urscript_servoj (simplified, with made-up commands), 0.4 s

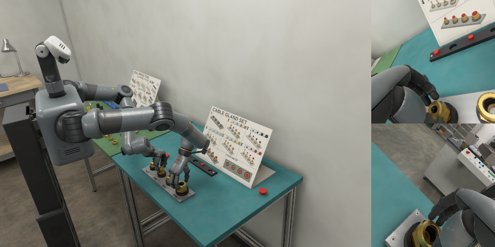R joints 87 34 -127 67 -52 79 9, 465 -168 65, 0 0 -100, -92 -39 0, 48, tips 17 14 124, 26 79 125, 6 79 124, -13 40 66. L joints 69 28 -106 113 39 -97 152, 427 11 64, 0 0 -100, -77 -64 0, 33, tips 17 -22 124, 26 -71 125, 6 -71 124, -13 -41 66. Torso joints 804. Base. Camera 68 -1247 959, 34 82 -45, 90 -42 -9
right: servoj([1.5175, 0.5977, -2.2091, 1.1781, -0.9047, 1.3838, 0.1547])
right: rq_move(126)
right: set_thumb([0.017, 0.014, 0.124])
right: set_index([0.026, 0.079, 0.125])
right: set_middle([0.006, 0.079, 0.124])
right: set_ring([-0.013, 0.040, 0.066])
left: servoj([1.2118, 0.4874, -1.8504, 1.9692, 0.6892, -1.6888, 2.6480])
left: rq_move(167)
left: set_thumb([0.017, -0.022, 0.124])
left: set_index([0.026, -0.071, 0.125])
left: set_middle([0.006, -0.071, 0.124])
left: set_ring([-0.013, -0.041, 0.066])
set_torso([0.804])
set_base([0.000, 0.000, 0.0000])

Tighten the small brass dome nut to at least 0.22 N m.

right: servoj([1.5125, 0.6031, -2.2079, 1.1795, -0.8982, 1.3800, 0.1664])
right: rq_move(185)
right: set_thumb([0.017, 0.020, 0.124])
right: set_index([0.025, 0.072, 0.125])
right: set_middle([0.006, 0.073, 0.124])
left: servoj([1.2137, 0.4893, -1.8583, 1.9685, 0.6784, -1.6769, 2.6356])
left: rq_move(197)
left: set_thumb([0.017, -0.026, 0.124])
left: set_index([0.026, -0.067, 0.125])
left: set_middle([0.006, -0.063, 0.124])
left: set_ring([-0.013, -0.040, 0.066])
set_base([0.000, 0.000, -0.0002])
